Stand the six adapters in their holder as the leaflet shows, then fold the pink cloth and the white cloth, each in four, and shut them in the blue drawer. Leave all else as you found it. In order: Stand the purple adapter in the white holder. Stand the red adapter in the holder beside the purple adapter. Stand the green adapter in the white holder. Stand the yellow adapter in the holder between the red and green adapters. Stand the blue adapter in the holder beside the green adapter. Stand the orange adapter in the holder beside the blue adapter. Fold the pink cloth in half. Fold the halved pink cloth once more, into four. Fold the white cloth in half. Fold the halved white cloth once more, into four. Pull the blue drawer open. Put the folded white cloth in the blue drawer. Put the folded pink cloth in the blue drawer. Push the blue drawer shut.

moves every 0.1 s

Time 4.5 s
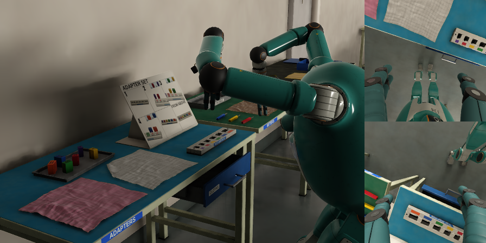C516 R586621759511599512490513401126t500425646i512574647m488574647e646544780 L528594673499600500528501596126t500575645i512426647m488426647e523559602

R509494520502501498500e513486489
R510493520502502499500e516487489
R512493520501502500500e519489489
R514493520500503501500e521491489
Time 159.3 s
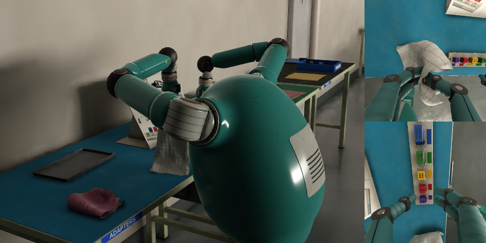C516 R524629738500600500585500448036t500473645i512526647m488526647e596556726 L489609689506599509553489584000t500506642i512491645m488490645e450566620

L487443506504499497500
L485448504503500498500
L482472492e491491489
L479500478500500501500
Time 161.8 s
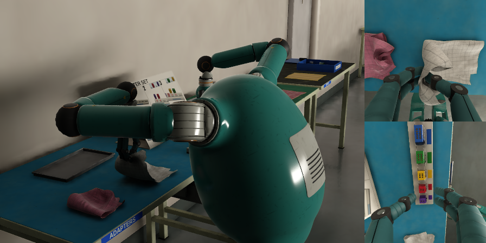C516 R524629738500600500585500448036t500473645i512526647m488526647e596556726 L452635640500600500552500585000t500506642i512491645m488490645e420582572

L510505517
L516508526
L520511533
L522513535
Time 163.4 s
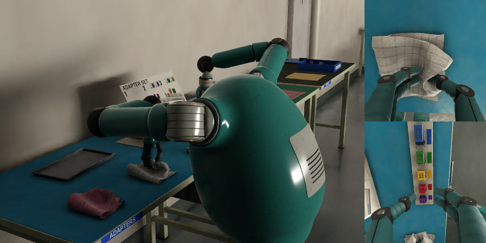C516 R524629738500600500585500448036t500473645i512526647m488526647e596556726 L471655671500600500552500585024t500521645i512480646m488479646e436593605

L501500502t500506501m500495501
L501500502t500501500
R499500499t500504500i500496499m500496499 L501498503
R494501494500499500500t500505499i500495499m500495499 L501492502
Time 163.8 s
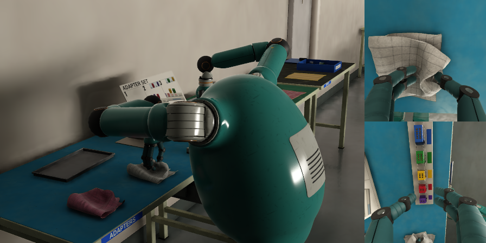C516 R524629738500600500585500447034t500474645i512525647m488525647e596556726 L471654672500600500552500585035t500527645i512474647m488475647e436593606

R488502487501497501500t500502500i500497500m500497500 L500484500t500502500i500498500m500497500
R480503477501496502500t500506499i500495499m500495499 L498476497
R474503469501495503500t500513496i500490497m500490497 L494471493500499500500t500502500i500498500
R469504464502494504500t500499500i500501500m500501500 L487470482500496500500
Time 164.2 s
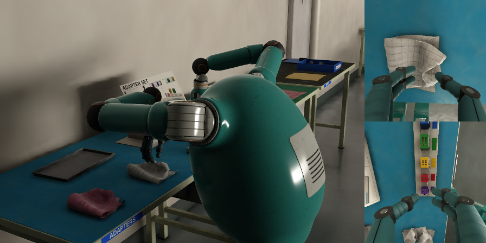C516 R515630729497600502588503452019t500482644i512519645m488518645e590559730 L471645670500600500552500586039t500528645i512473647m488472647e435588605

R467505462502493504500i500503501e469513514 L479473472500493500500
R465505460502492505500t500493503i500505502 L471480462499492500500
R465504459502493505500 L468488457499492499500
R465504459502493505500 L467491455500491499500
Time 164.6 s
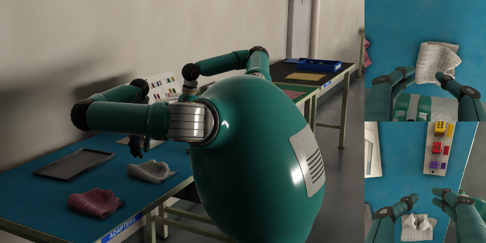C516 R500632711490599504592511462027t500477646i512521647m488522646e575566736 L459636655500600500542500591040t500529645i512472647m488472647e425584589

R465504460501493505500 L467493456500491500500
R464505459501493505500 L466493456499492500500
R464505460501493505500 L467493455499492500500
R464505460501493505500e446513494 L467493455499491500500
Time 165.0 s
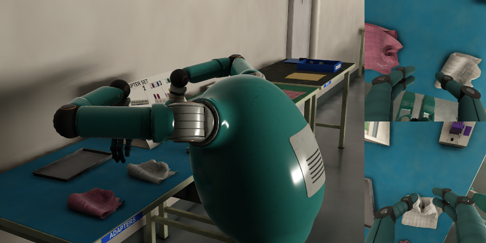C516 R484635694483598505594518473027t500477646i512522647m488522646e552574738 L445633636500600500530500595040t500529645i512472647m488472647e419582566

R466504461501493504500 L467493456499492500500
R469504464501493504500 L470494459500493500500
R472504469501494504500 L474495465500493500500e505489458
R479503477500496503500 L481496474499495500500
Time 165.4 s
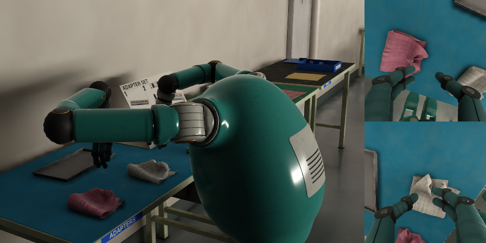C516 R470636678477597505596524482027t500477646i512522647m488522646e531578733 L432630618500600501518499598040t500529645i512472647m488472647e420578544

R486502484500497502500 L487497483499497500500
R494502493 L494499492
R498500498
hold
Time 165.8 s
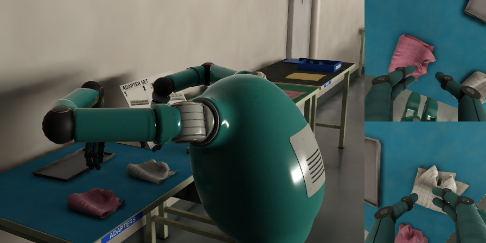C516 R466637674475597504596525485027t500477646i512522647m488522646e526580730 L428629614501600500516500599040t500529645i512472647m488472647e421576539

hold
hold
hold
B498497498
B495493494
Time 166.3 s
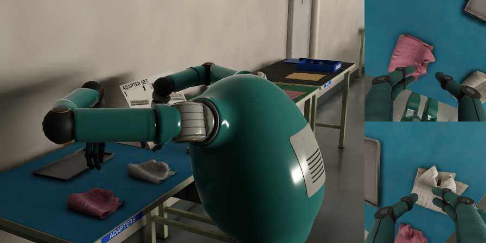C516 R467637674475597504595525485027t500477646i512522647m488522646e527580730 L429629614501600500516500599040t500529645i512472647m488472647e421576540

B491489489
B488484485
B484479481
L501500501 B481475478
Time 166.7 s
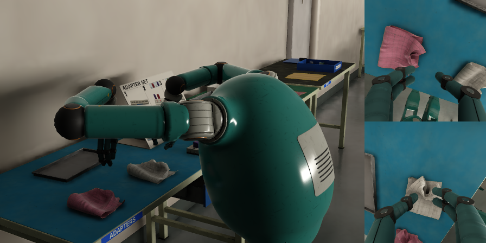C516 R479637682475597506595525480027t500477646i512522647m488522646e540580734 L439629624501600500521500598040t500529645i512472647m488472647e427576548

B479472474
B476470472
B474468469
B473466468
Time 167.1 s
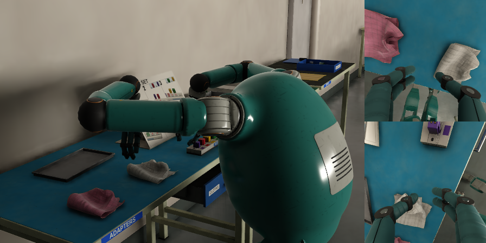C516 R503637693476597508592525472027t500477646i512522647m488522646e567580740 L458629639501600500530500596040t500529645i512472647m488472647e438576564

B472464466
B471464466
B471463466
B472464466
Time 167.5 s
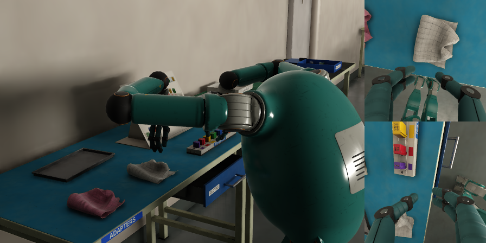C516 R533637703477597510589526462027t500477646i512522647m488522646e601580743 L482629654500600500539500592040t500529645i512472647m488472647e454576582

B473465467
B474468469
B476470472
B478473475
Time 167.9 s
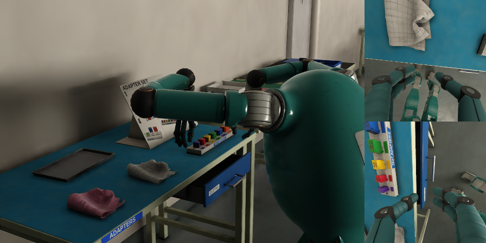C516 R559637710477597512585526454027t500477646i512522647m488522646e632580743 L504629665500600499548500588040t500529645i512472647m488472647e471576597

B481475478
B484479481
B488484485
B491489489
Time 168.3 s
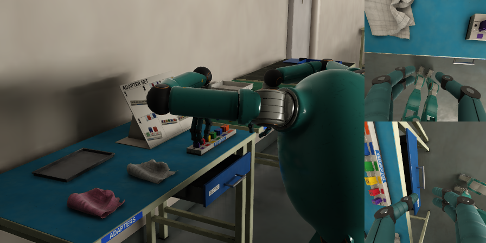C516 R575637713478597513583526450027t500477646i512522647m488522646e651580742 L518629671500600499552500585040t500529645i512472647m488472647e482576605

R498500500500500500500 B495493493
R499500500
hold
hold
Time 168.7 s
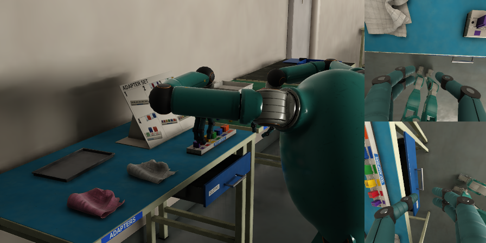C516 R577637713478597514582526449027t500477646i512522647m488522646e655580742 L520629672500600500553500585040t500529645i512472647m488472647e484576607

hold
hold
hold
hold
R500501500 L499500500
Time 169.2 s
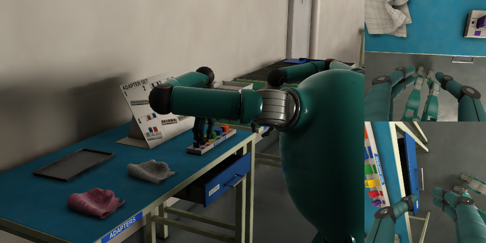C516 R577637713478597514582526449027t500477646i512522647m488522646e655580742 L520629672500600500553500585040t500529645i512472647m488472647e484576607

R499508500501500502500 L495500498
R498517500503500505500 L490501496500499500500
R496529501505500509500 L484501494500498500500
R493539502507500512500 L479501493
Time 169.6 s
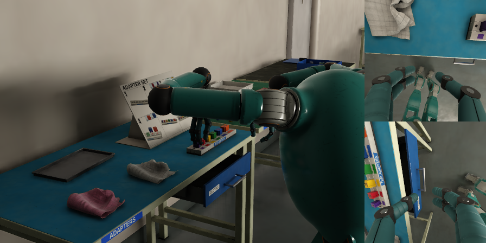C516 R576644713472594518580534450027t500477646i512522647m488522646e657585742 L516630671500600499552500586040t500529645i512472647m488472647e483576603

R493546502508500514500 L475502491500498500500
R493547502508500515500 L472502489500497500500
R492548502508501515500 L468502488500497500500
R492548502509501515500 L466502487500497501500
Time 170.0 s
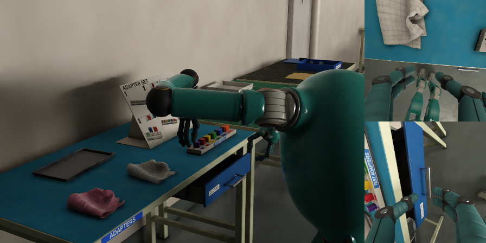C516 R573665715453584529571555456027t500477646i512522647m488522646e661602739 L503630666501600500549500587040t500529645i512472647m488472647e483575595

R492545503508500514500 L464502486500497501500
R491540504506500511500 L464502486500497500500
R488533506504500507500 L464502487500497500500
R486526508503500504500 L464503487500497501500
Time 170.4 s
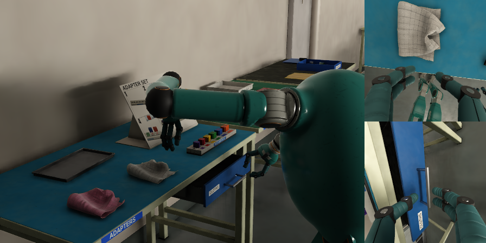C516 R569682716441572536561569462027t500477646i512522647m488522646e664618733 L488631661501600500544500590040t500529645i512472647m488472647e483574586

R486520509 L465503487500497501500
R487517509 L465502487500497501500
R489513508 L468502488500497500500
R491510505 L471502489500497500500
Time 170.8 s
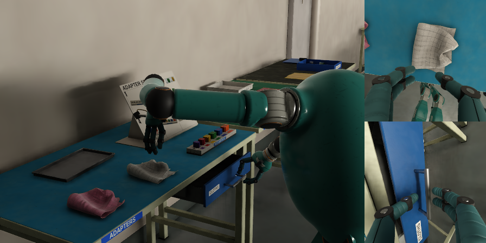C516 R563690720440571537561571463027t500477646i512522647m488522646e660622731 L473632655500600500540500591040t500529645i512472647m488472647e484573581

R492508505 L475502490
R492508504 L479501492500499501500e501496496
R493508504 L484501494500498501500
R494507504 L489500496
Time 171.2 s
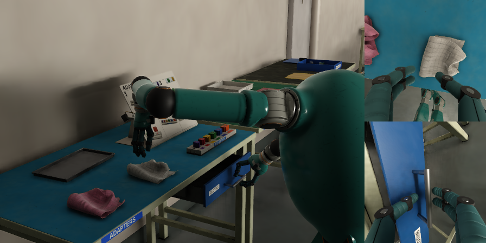C516 R560693722440571537561570463027t500477646i512522647m488522646e657624730 L464633652500600500538500593040t500529645i512472647m488472647e484572580

R496504503 L494500498
hold
hold
hold
Rt500506500i500495500m500496501
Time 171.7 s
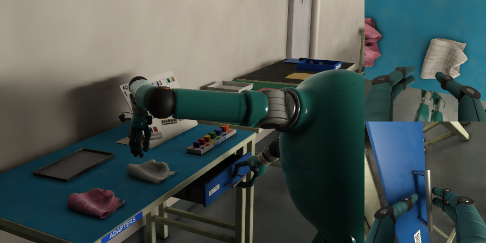C516 R559694723440571537561571463027t500477646i512522647m488522646e656624730 L462633651500600500537500593040t500529645i512472647m488472647e484572580

hold
Rt500506500i500495500m500495500
Rt500506500i500494500m500494500
Rt500506500i500495500m500494500
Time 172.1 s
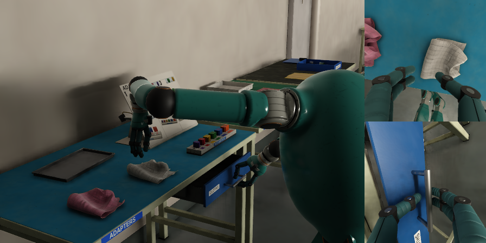C516 R559694723440571537561571463015t500484646i512516647m488517647e656624730 L462633651500600500537500593040t500529645i512472647m488472647e484572580

Rt500506500i500494500m500494500
Rt500506500i500499500m500494500
Rt500506499m500499499
Rt500503498i500496498m500496498
